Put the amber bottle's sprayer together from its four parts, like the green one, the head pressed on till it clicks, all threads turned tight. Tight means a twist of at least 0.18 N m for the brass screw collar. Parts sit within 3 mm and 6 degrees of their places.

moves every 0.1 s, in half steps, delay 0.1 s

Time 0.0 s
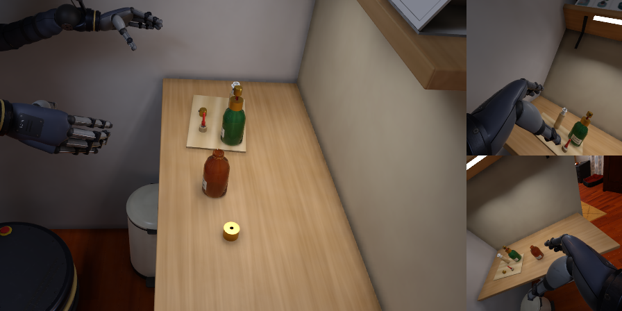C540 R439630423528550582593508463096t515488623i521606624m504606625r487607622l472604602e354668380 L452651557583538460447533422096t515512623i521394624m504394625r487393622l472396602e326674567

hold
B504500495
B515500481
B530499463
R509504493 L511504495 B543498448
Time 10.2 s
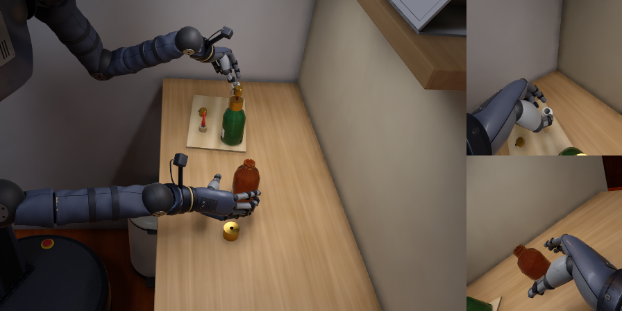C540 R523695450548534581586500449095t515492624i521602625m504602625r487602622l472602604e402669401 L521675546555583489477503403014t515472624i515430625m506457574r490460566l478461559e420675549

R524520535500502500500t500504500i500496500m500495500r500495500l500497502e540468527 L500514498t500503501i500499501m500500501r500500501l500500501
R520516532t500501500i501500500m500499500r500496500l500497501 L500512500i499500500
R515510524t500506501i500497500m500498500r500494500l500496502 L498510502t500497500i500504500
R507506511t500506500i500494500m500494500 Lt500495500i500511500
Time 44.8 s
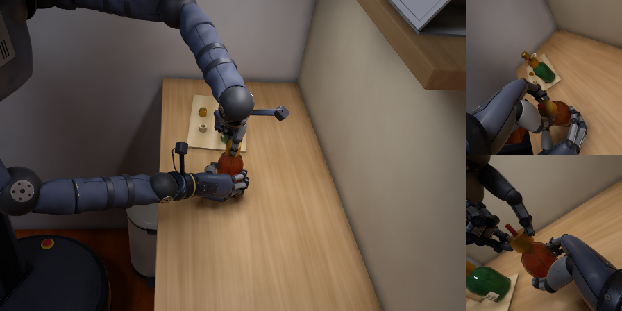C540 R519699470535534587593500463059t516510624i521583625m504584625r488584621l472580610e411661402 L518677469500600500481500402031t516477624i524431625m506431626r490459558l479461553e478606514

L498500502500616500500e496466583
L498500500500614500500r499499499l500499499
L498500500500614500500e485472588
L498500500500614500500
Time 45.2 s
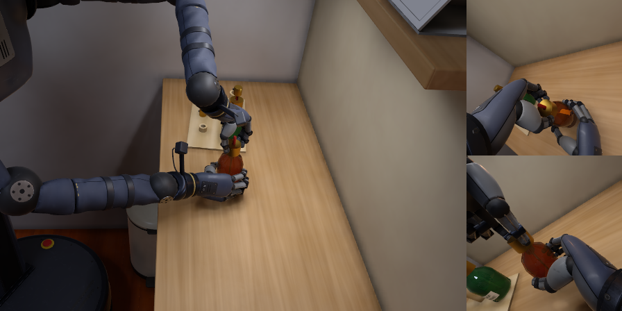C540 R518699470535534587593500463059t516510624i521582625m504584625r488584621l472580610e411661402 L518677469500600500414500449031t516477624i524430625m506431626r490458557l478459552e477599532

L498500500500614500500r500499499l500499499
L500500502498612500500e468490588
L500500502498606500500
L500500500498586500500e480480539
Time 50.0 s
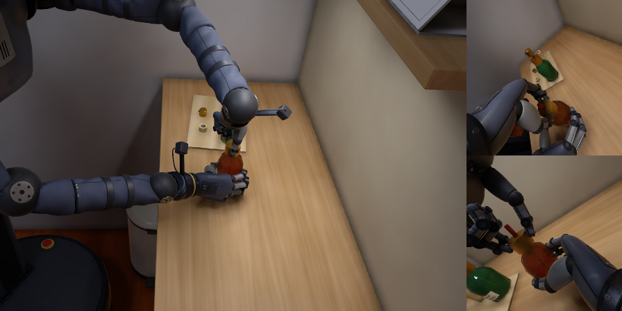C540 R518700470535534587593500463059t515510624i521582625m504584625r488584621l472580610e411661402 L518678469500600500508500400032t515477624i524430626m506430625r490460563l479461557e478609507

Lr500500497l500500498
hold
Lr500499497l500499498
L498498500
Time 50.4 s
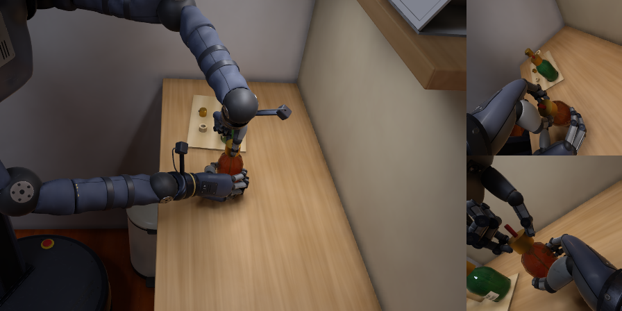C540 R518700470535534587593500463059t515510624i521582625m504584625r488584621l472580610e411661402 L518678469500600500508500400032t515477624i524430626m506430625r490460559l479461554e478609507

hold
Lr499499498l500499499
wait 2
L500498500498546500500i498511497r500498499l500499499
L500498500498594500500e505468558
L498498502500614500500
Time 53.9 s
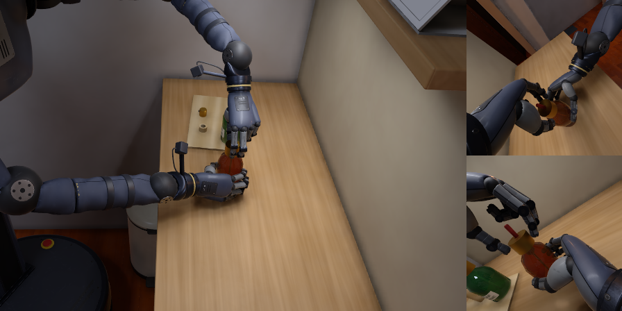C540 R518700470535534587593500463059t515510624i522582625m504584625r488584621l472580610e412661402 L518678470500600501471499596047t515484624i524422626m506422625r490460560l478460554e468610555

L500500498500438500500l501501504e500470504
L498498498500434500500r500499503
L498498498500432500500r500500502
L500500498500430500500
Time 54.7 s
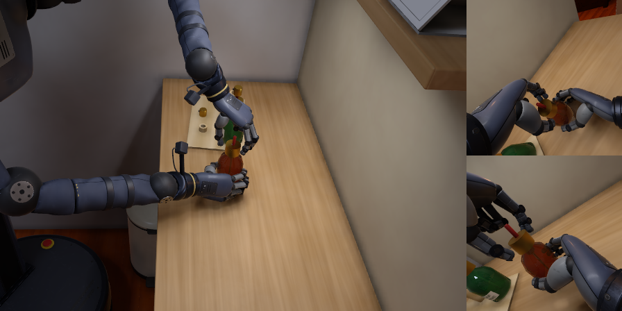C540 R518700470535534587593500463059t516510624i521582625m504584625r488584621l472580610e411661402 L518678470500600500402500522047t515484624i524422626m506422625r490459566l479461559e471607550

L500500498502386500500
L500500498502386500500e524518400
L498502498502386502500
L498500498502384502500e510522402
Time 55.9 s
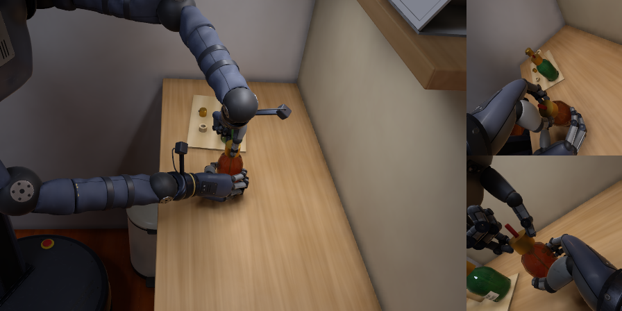C540 R518700470535534587593500463059t516510624i521582625m504584625r488584621l472580610e412661402 L518678469500600500508500400033t515478625i524430626m507430626r490460566l479461559e478610508

Li499507498m499506498r500500497l501500497
Lt501488498i499508499r500500497l501499497
Lr500500497l501499498
Lr500500497l500500498
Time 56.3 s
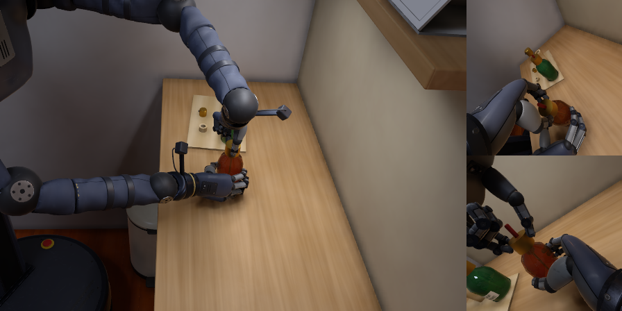C540 R518700470535534587593500463059t516510624i521582625m504584625r488584621l472580610e412661402 L518678469499600500508500400032t515476624i524429625m506430624r490460562l479460555e478610508

Lr500500497l500500498
L500500500500524500500t501483496i498510498m500507498l500500498
L500500500500566500500t501482495r500499498l500499498
L498498502500596498500t501481495i499512497m500509498
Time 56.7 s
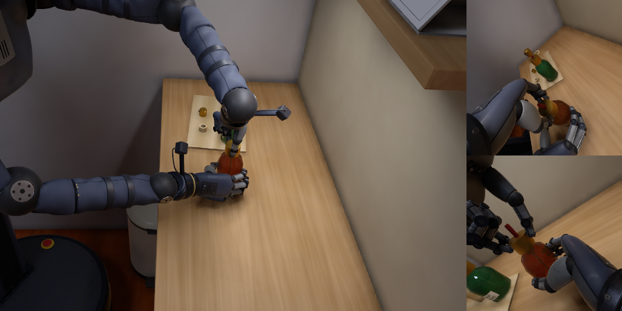C540 R518700470535534587593500463059t516510624i521582625m504584625r488584621l472580610e412661402 L518678469499600500502500400031t515476624i524429625m506430624r490460559l479460553e478609509

L498500502500606500500t501479494i499513497r499499498l500499499e500466570
L498500500500606500500t502477493i498514497m500511497r499499499l500499499
L498500500500606500500t502474492i498515496m500512496
L498500500500606500500r500498499e486476584
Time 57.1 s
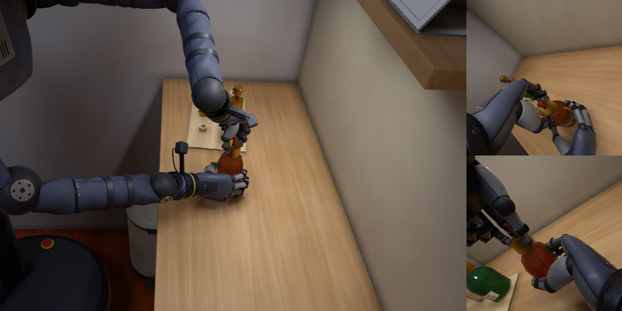C540 R518700470535534587593500463059t516510624i521582625m504584625r488584621l472580610e412661402 L518678469500600500434500425030t515476624i524430625m505431625r490459557l478459551e478603523

L500500500498606500500
Rt501539491m500487497 L500500500498608500500e474484588
L498500500498608500500
L498500500498600500500
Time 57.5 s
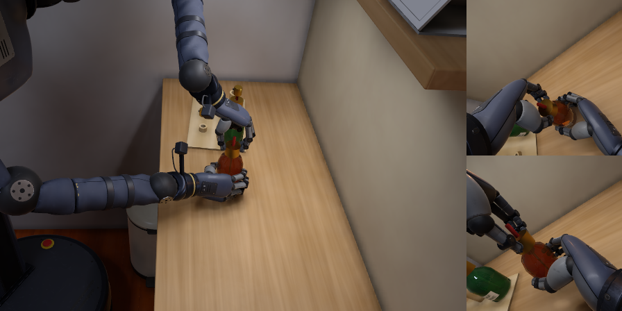C540 R518699470535534587593500463059t516510624i521582625m504584625r488584621l472580610e412661402 L518678469500600500400500494030t515476624i524430625m505431625r490457556l478459551e474599541

L500500500498590500500e477480547
L500500500498582502500
L500500500498570502500e493474509
L502500500498556500500
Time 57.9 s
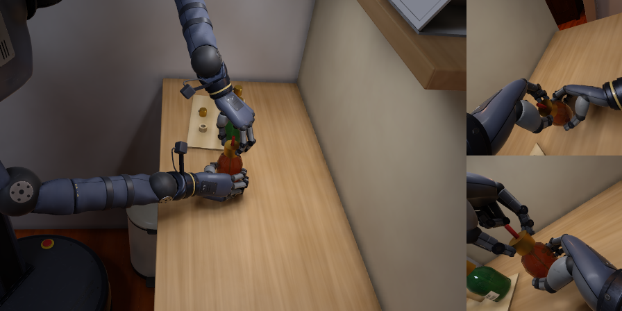C540 R518699470535534587593500463059t515509624i522582625m504584625r488584621l472580610e411662402 L517678470500600501419499559030t515475624i524430625m505431625r490457556l478459551e470596551

L502500500500550500500e498504504
L502500500500548500500e499530508
L502500500498552500500e496554517
L500500500500558500500e497568508
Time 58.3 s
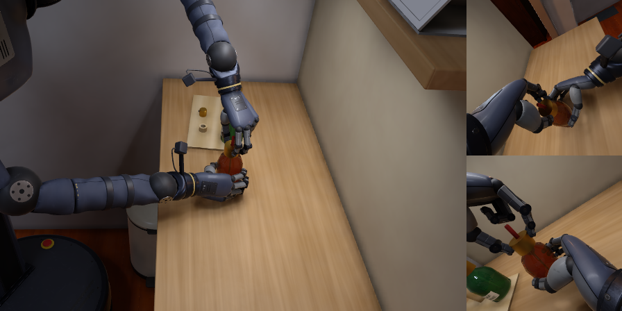C540 R518699470535534587593500463059t515509624i522582625m504584625r488584621l472580610e411661403 L518678469500600501448499585030t516476624i524430625m505431625r490457556l478459551e469596553

L500500500500564500500e500570498
L498498500498560500500t497474492i498516496e505558487
L498498498498538500500
Lt492474491m502509496
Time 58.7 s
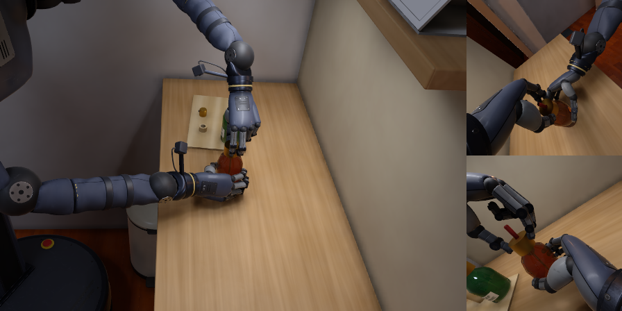C540 R519699470535534587593499463059t515509624i522582625m504583625r488584621l472580610e411662403 L518678470500600500487500599030t521475624i523429626m505432625r490457556l478459551e469610553

hold
L496500498500504502500t490475491i499517495
hold
Lt490475491
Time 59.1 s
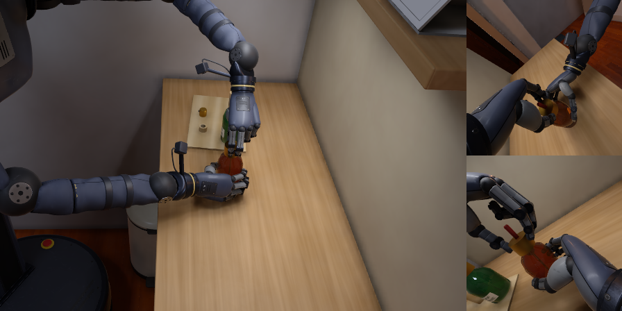C540 R519699470536534587593499462059t515509624i522581625m504583624r488584621l472580610e410662403 L518678470500600499492501600030t521475624i523429626m506431625r490457556l478459551e469611552

hold
Lt490474491i499515496
L496498500502502500500t495482496i500511498m500507498
L498498500502498500500t498495499i500503499m500502499
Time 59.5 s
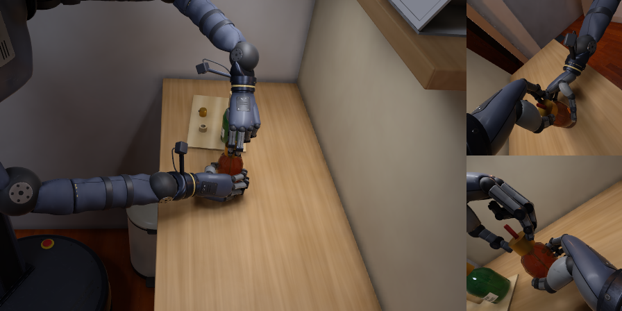C540 R519700470536534587593499462059t516509624i522582625m504583624r488584621l472580610e411662403 L518678470499600499492501600030t519476624i523430625m506431625r490457556l478459551e469611552

L498500500502496500500t501501500i500499500m500499500
L498500498502494500500t500502500i499497500m500498500
L500494498500492500500t500503500i500496500m500497500
L500474500t500504500i500496500m500496500
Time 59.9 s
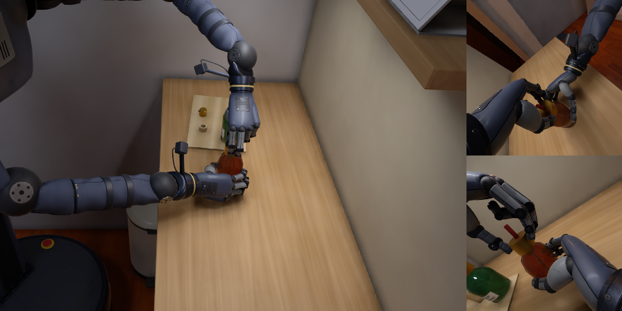C540 R519700470535534587593500463059t515509624i522582625m504584625r488584621l472580610e411662403 L518678469499600500488500599035t519479625i523428625m506428625r490457556l478459551e469610553

L500452502500494498500t498508500i500494500m500493500r500500503l501502503
L497436508502478498500t497506500i500495500r500501504l500502505
L494432519502458500500t497503500r500502507l500501504
L490438533500442500500t498501500i501499500r500501504l500500502
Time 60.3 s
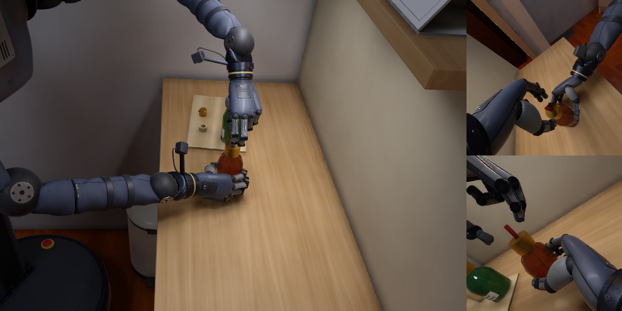C540 R519700470535534587593500463059t515509624i521582625m504584625r488584621l472580610e411662402 L518668471500600500476500597049t517486625i523421625m506422625r490458560l478460555e468606556

L487450546500432500500t498500500r500500503l500500502
L486462554500428502500r500500502
L484472554500428502500l500500502
L486480552500428500500r500500502
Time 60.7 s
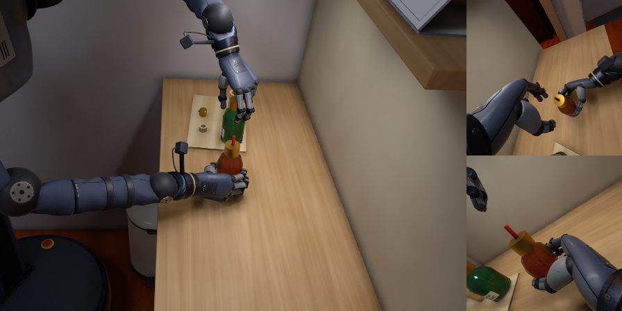C540 R518700470534534587593500463059t515509624i521582625m504584625r488584621l472580610e411662402 L515658481500600500433500574050t515486625i524421625m506421625r490459564l478461557e460599566

L486486552500428500500r500501501l501500502
L486490552500426500500r500501501e486494514
L486494550500426500500r500501501
L486496550500428502500
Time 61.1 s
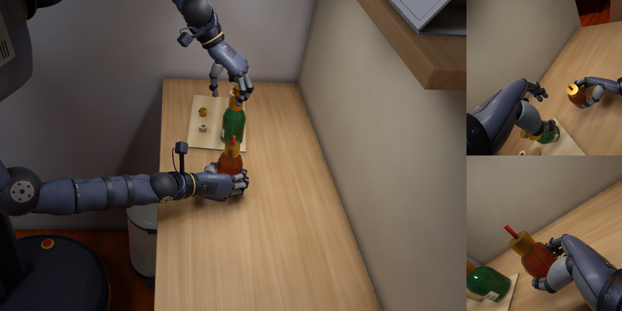C540 R518700470534534587593500463059t515509624i521582625m504584625r488584621l472580610e411661402 L512655492500600500405501530050t515486625i524421625m506421625r490460566l479461559e455598573

L486500550502428502500
L486502550502428502500
L486504548502428502500
L486506548502428502500e513494488
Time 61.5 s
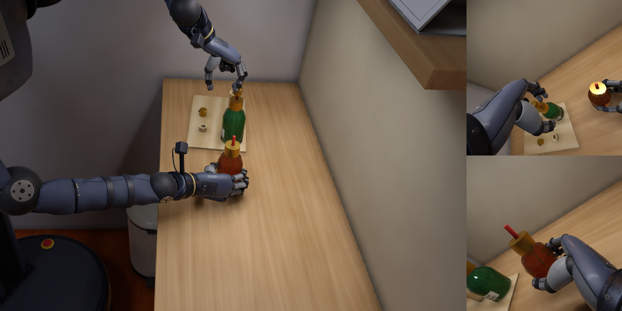C540 R518700470534534587593500463059t515509624i521582625m504584625r488584621l472580610e412661402 L509655503500600499403500478050t515486625i524421625m506421625r490460566l479461559e454599573

L486510550502428502500e514494484
L486512550500426502500e514500484
L486516550500426502500e514504484
L486518552502428502500e511504489
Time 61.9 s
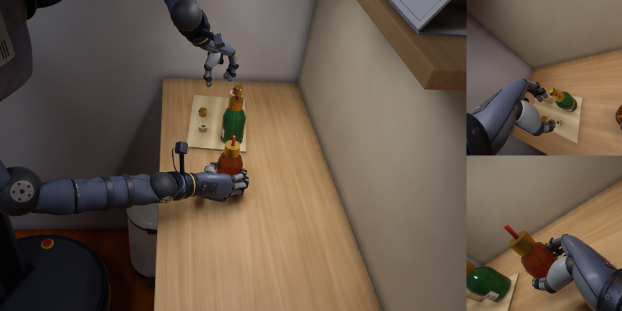C540 R518700470535534587593500463059t515509624i521582625m504584625r488584621l472580610e411661402 L506656513501600499427500431050t515486625i524421625m506421625r490460566l479461559e457598571

Rt503540491i499480497 L484522554502428504500
L484526554500428502500
L484530554500428502500
L483538558500428502500
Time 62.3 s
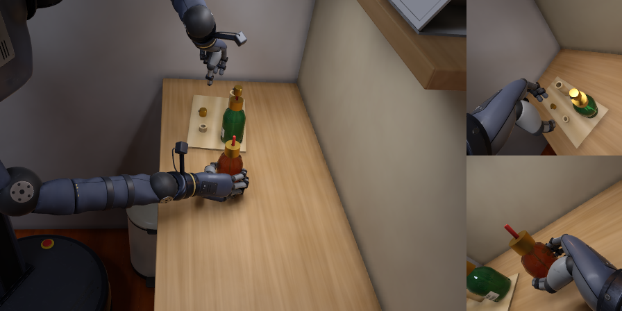C540 R518699470535534587593500463059t515509624i521582625m504584625r488584621l472580610e411661402 L503662527500600500479500402050t515486625i524421625m506421625r490460566l479461559e458601570

L483550562500434500500
L482570569502454500500
L480590571500478500500e477518523
L483606558500492500500e484516516
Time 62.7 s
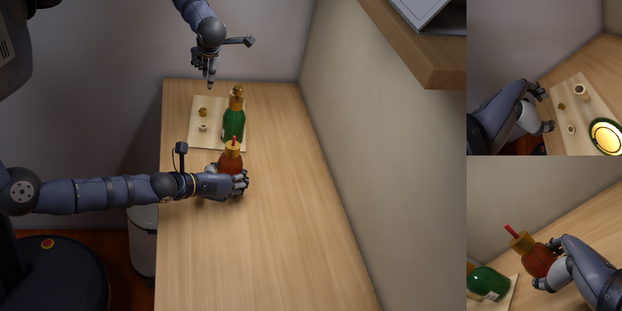C540 R518700470535534587593500463059t515509624i521582625m504584625r488584621l472580610e412661402 L499677541500600500513500401050t515486625i524421625m506421625r490460566l479461559e454605574

L487608544
L493596525
L495574511
L498544502
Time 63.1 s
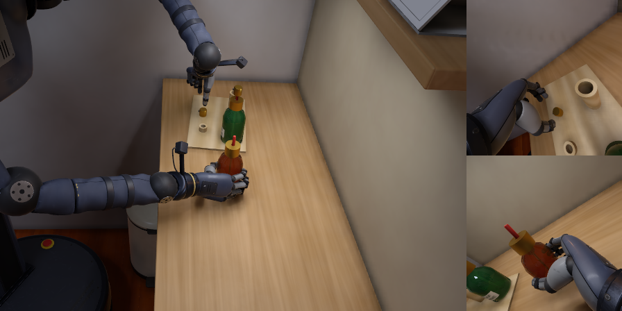C540 R518699470535534587593500463059t515509624i521582625m504584625r488584621l472580610e411661402 L498696547500600500515500401050t515486625i524421625m506421625r490460566l479461559e454609574

L498518500
L500504500
hold
hold
hold
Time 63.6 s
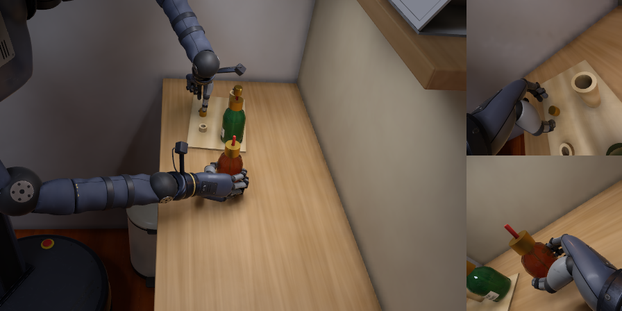C540 R518700470535534587593500463059t515509624i521582625m504584625r488584621l472580610e411661402 L498700547500600500514500401050t515486625i524421625m506421625r490460566l479461559e455611572

hold
L500510500t500495500i500505500m501505500
L502522500
L502528498t500495500i500505500m500505500
L502526498t500496500i500505500m500504500
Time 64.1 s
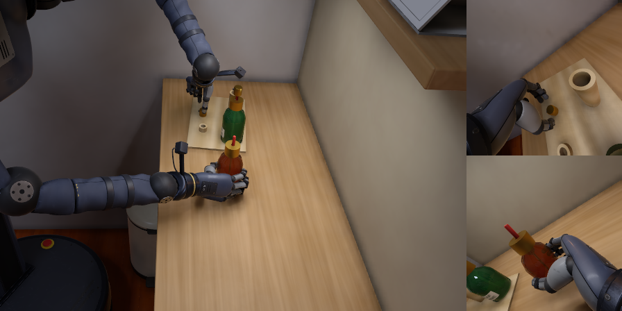C540 R518700470535534587593500463059t515509624i521582625m504584625r488584621l472580610e411661402 L498703547500600500514500401041t515482625i524425625m507426625r490460566l479461559e455612572

L500524500t500498500i500502500m500501500
L500518500t500492498i499504499m500503499r500500498l500500499
L500512500t500493500i500507500m500507500r499500500l500501500
Lt500489500i500511500m500511500r500500501
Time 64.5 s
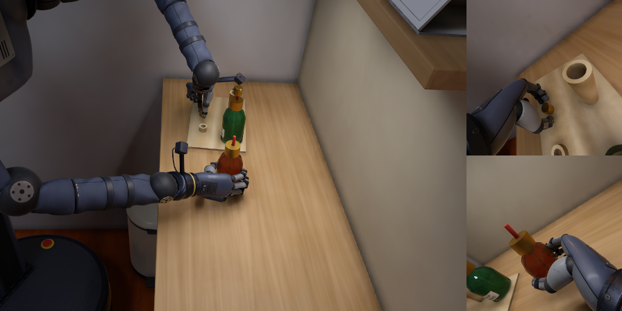C540 R518700470535534587593500463059t515509624i521582625m504584625r488584621l472580610e411661402 L498707547500600500514500401031t515475624i523430625m506429625r490460565l479461559e457614570

Lt500491501i500511501m500511501r500500501l500500501
Lt500499500i500501500m500501500
Lt501493497i499503498m500501498r500500498l501499499
Lt502485495i499506497m499504497r500500497l501500497
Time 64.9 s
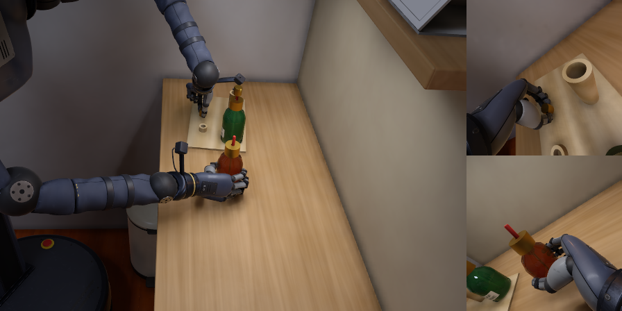C540 R518700470535534587593500463059t515509624i521582625m504584625r488584621l472580610e411661402 L498708547500600500514500401019t515471625i524437626m507437626r490460566l478461560e457614570

Lt502483494i499508497m499507497r500500497l501500497
Lt501483495i498510497m500509497r500500497l501500497
Lt501484495i498510497r500500497
Lr500500497l500500498
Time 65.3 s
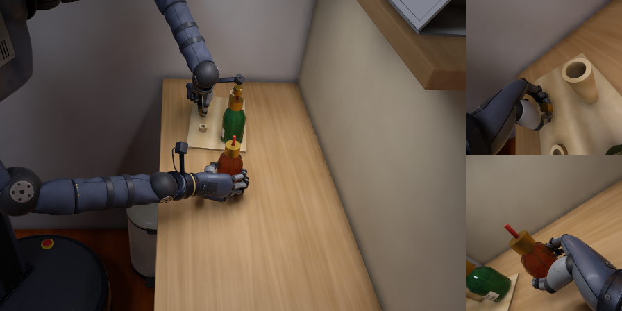C540 R518699470535534587593500463059t515509624i521582625m504584625r488584621l472580610e411661402 L498708547500600500514500401016t515468624i524438625m506437625r490460562l479461556e457614570

L500496500r500500497l500500498
L500480500
L500460498m499508497r500499497l500499498
L500434496
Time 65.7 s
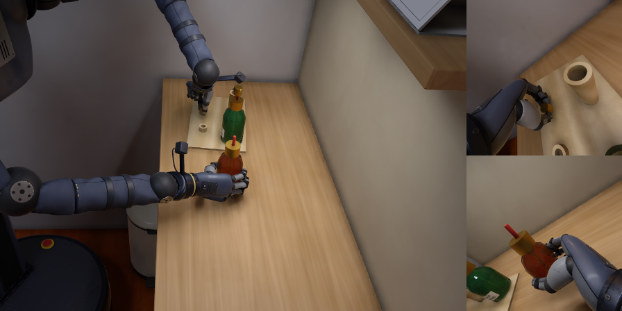C540 R518700470535534587593500463059t515509624i521582625m504584625r488584621l472580610e411661402 L498705547500600500514500401016t515469624i524438625m507437625r490460559l479460554e457614570

L501412492500502500500e484468520
L504396481500504500500r500499499l500499499e490462515
L508388469500506502500
L512390452500506502500
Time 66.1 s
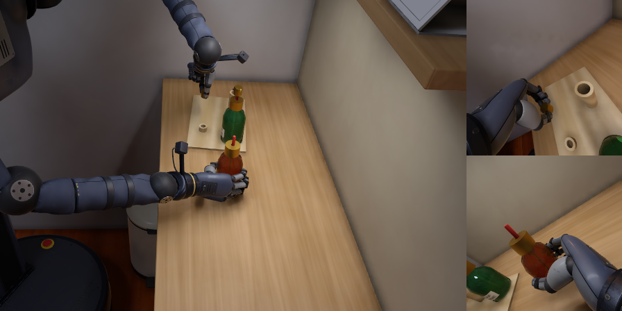C540 R518700470535534587593500463059t515509624i521582625m504584625r488584621l472580610e411661402 L499683543500600500512500401016t515469624i524438625m506437625r490459557l478459552e453606574

L517398438500506500500r499499499l500499499
L521410421500508500500
L523422409500508502500e549468442
L526440396500508502500e557448423
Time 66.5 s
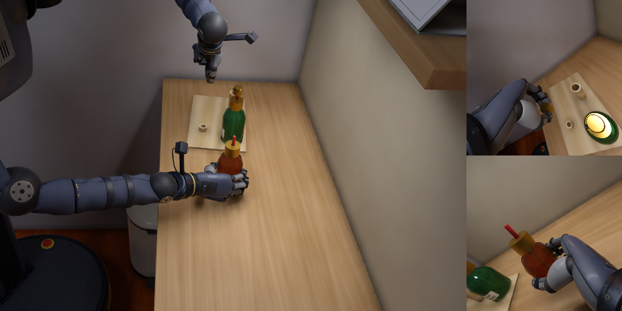C540 R518700470535534587593500463059t515509624i521582625m504584625r488584621l472580610e411661402 L502665530500600500507499400016t515469624i524438625m506437625r490458556l478458551e458603570

L527454390500508500500e557428404
L529466386500506500500e552430393
L530476384500506500500e544442384
L530492384500506500500e538466383
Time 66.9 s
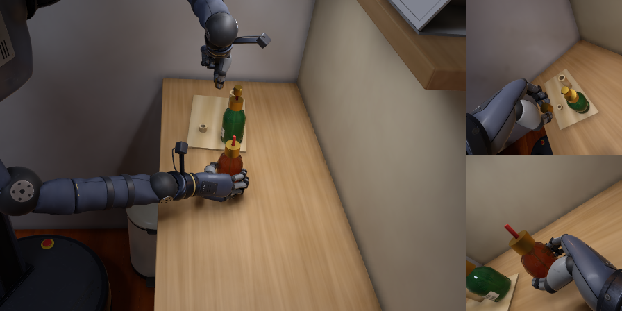C540 R518699470535534587593500463059t515509624i521582625m504584625r488584621l472580610e412661402 L508656507500600500502500400016t515469624i524438625m506437625r490458556l478458551e469590551

L530502384500506500500e532492383
L530514384500506500500e526512384
L529524388498506498500e519522389
L523532407498506498500
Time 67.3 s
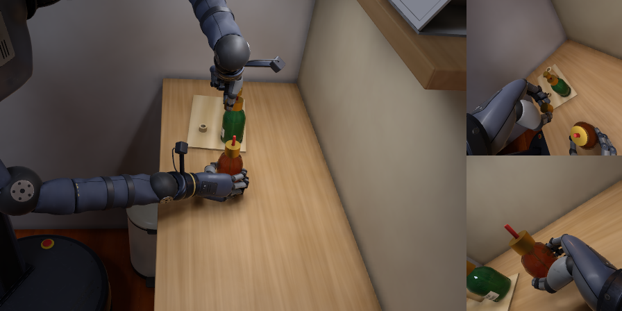C540 R518700470535534587593500463059t515509624i521582625m504584625r488584621l472580610e412661402 L515657482499600501498501400016t515469624i524438625m506437625r490458556l478458551e476586525

L516534432
L510526463
L505516487
hold
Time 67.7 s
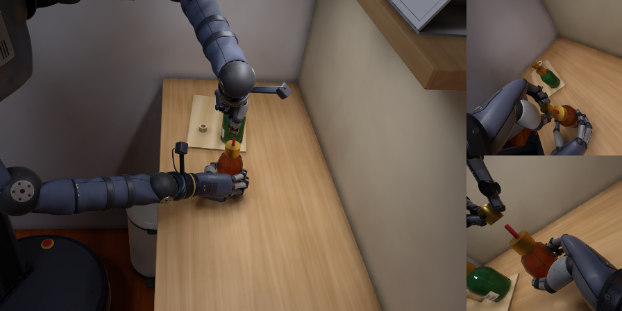C540 R518700470535534587593500463059t515509624i521582625m504584625r488584621l472580610e412661402 L518663469500600500496500400016t515469624i524438625m506437625r490458556l478458551e478592509

L498502502500502500500
hold
Lt500484495r500499500
hold
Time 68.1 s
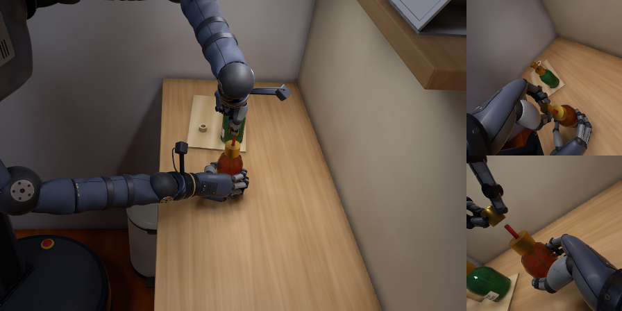C540 R518700470535534587593500463059t515509624i521582625m504584625r488584621l472580610e412661402 L518664469500600500495500400016t515469624i524438625m506437625r490458556l478458551e478593509

hold
hold
L504502498504496498500t501481494i498510497m500510496
L505506495506494497500t501480493i498511496
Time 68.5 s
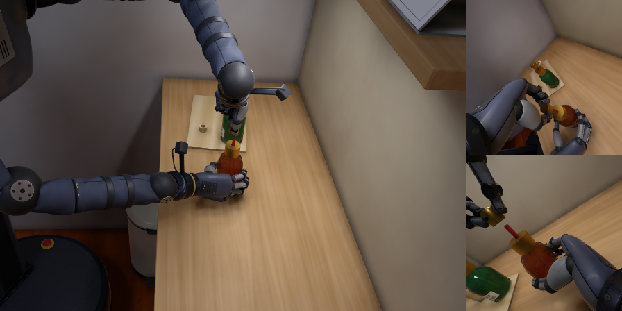C540 R518700470535534587593500463059t515509624i521582625m504584625r488584621l472580610e412661402 L518664470500600500495500400016t515469624i524438625m506437625r490457556l478458551e478593509

L503514496504496498500
L502518498
Rt501539491m500488499 L500518502t502480493
L498518502
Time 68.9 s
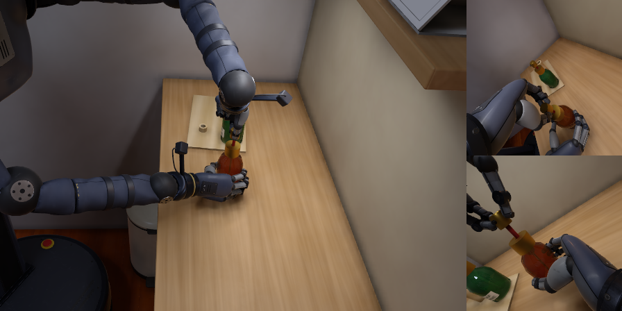C540 R518699470535534587593500463059t515509624i521582625m504584625r488584621l472580610e412661402 L519667469501600503498503400015t514468624i523438625m506437625r490457556l478458551e478595506

L500520500
L500522498
L502520500
hold
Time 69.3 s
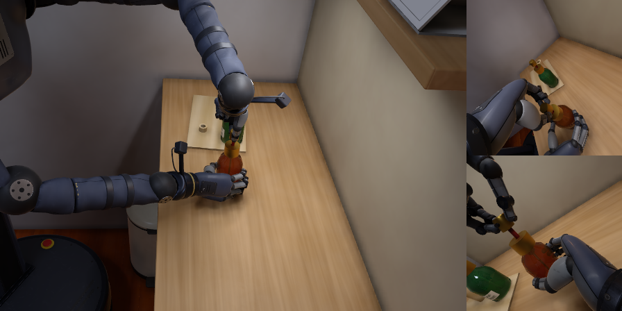C540 R518699470535534587593500463059t514510624i521582625m504584626r487584621l472580610e412661402 L518668469502600503498503400015t514468624i523438625m506437624r490457556l478458551e478596506

L502504500
L500496500
L500494500
L500492500
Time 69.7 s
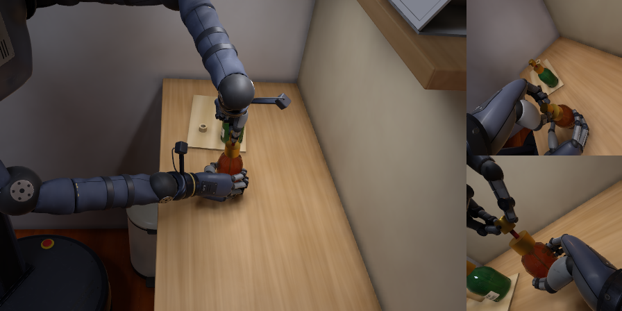C540 R518699470535534587593500463059t514510624i521582625m504584626r487584621l472580610e412661402 L518668469501600503498503400015t514469624i523438625m506437625r490457556l478458551e478596506

hold
L500496500
hold
hold
hold
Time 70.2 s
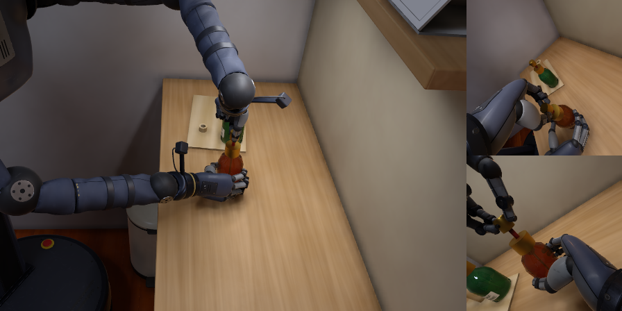C540 R519699470535534587593500463059t515510624i521582625m504584626r487584621l472580610e412661402 L519668469501600502498502400016t514469624i523438625m506437625r490457556l478458551e478596507

L500502500500494500500
Rt502530495i500484498m500490498r500496500 L500506500500490500500
Rt501510500i500495500m500497500r500499500 L498508498
Rt500499500i500501500m500501500r500501500l500501500 L498506498500498500500t502485495i499508498m500508497
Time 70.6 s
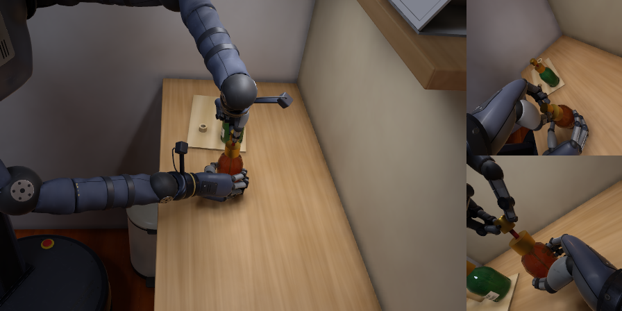C540 R518699470535534587593500463060t515509624i521583626m504585626r487585621l472580610e412661402 L519668469501600503502503400015t514468624i523438625m506437625r490457556l478458551e478597506

Rt500498500i500502500m500502500r500502500l500503500 Lt501495499i500503499m500503499
R498500498t500498500i500503500m500503500r500503500l500504500 L500504500500498500500t500501500i500499500m500499500
R497498492t500497500i500504500m500504500r500504500 Lt500502500i499498500m500498500
R494494485t500489500i500512500m500511500r500511500l500510498 L500500500t500503500i499497500m500497500
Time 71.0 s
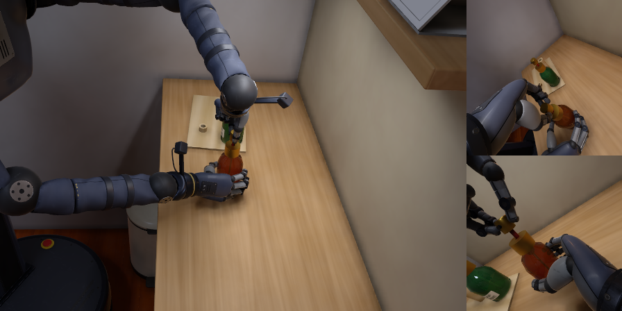C540 R518699469534534587593500463067t515506624i521587626m504588626r487588621l472583610e411661402 L519669469501600503504503400019t514471624i524437625m506436625r490457556l478458551e478597505

R491490479t500484499i500516499m500518499r500516500l500516495 L500486498t500504500i500496500m500496500e498486500
R489484473t500486499i500511500m500514500r500512500l500515495 L498468500t500512500i500488500m500488500r500500503l500502503e498476502
R483478462m500506500r500507500e472518465 L495454507500502500500t500518500i500482500m500482500r500501504l501503505
R480472450i500502500l500504498e468516453 L490448519t501515500i500485500r500502507l500501503
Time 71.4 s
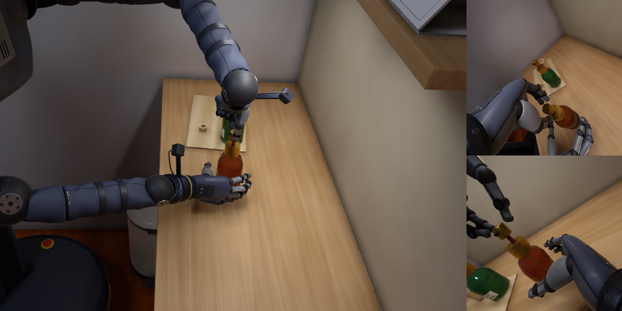C540 R516697465534534587593500463096t515490623i521602625m504605626r487603622l472600605e407664399 L518664469501600503503503400037t514479624i523428625m506427625r490457558l478459553e478594506

R477470444l500502499e467512448 L482452536l501501505e495452543
R477470446t501501500l500502499e470508449 L476460553r500499503e493450555
R481476458e477502458 L471466562r500500502l501501504e490458568
R487482473e486498469 L471470562
